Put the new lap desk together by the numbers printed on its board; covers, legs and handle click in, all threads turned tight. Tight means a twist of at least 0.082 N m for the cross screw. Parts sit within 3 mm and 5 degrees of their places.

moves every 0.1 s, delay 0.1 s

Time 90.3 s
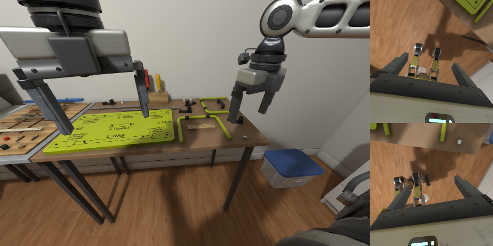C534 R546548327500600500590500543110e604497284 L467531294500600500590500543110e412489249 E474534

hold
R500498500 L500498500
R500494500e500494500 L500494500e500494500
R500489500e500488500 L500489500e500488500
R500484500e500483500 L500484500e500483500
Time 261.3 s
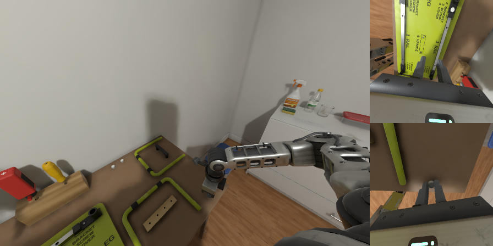C534 R526634316500600500547500588015e595560306 L384578237501600501425500567029e386530165 E475534

R470472475500482500500
R458486465499478500500e461516520
R452495461500477499500e448522521
R452499461500477500500e442523516 L500500500
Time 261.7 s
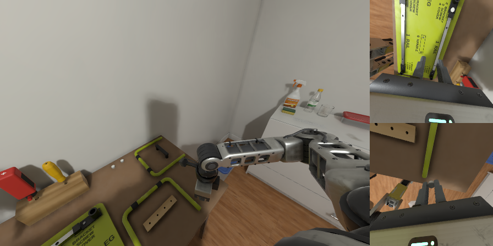C534 R514624306500600500525500597015e586563312 L384578237501600501425500567029e386530165 E474534

R452500460500477500500e439521512
R452500460499477500500
R452500460500477500500
R452500460500477500500
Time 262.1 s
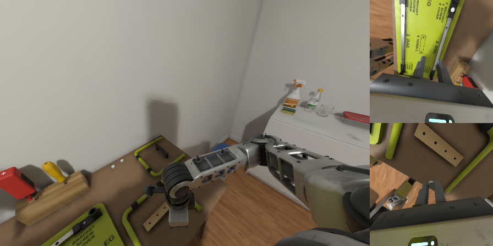C534 R493624289501600500490500599015e559572317 L384578237501600501425500567029e386530165 E474534

R452500460500476501500
R452500460499476501500
R452500460499477500500
R452502461500477500500
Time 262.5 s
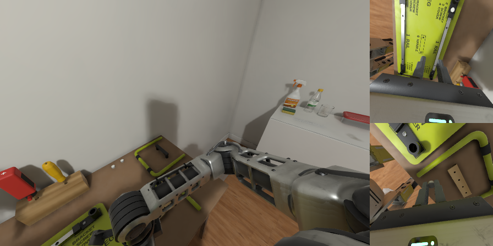C534 R472624271501600500455500590015e530576313 L384578237501600501425500567029e386530165 E475534

R456507464500478501500
R464514469499481501500
R479519482499488501500
R492520494500494501500
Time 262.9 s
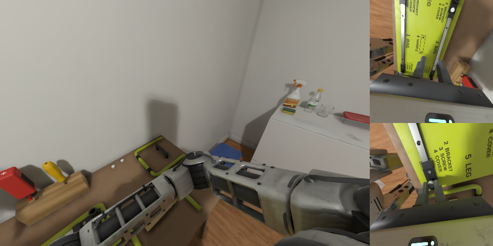C534 R454627256502600501429501571015e509575301 L384578237501600501425500567029e386530165 E475534

R499513500
hold
R501501500
hold
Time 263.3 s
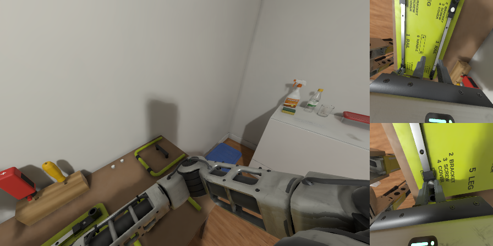C534 R452633254501600501425500567015e507577299 L384578237501600501425500567029e386530165 E474534

hold
R501501499
R501502498499500501500
R501504499
R500505500500500500500
